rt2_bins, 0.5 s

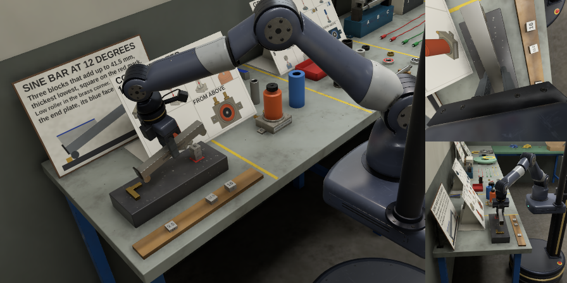R 467 406 128, 0 -20 -98, -100 0 0, 25. Base. Camera -366 861 787, 67 -48 -57, -64 -76 -12

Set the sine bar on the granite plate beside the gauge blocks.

0 132 141 117 127 128 128 223 128 128 128
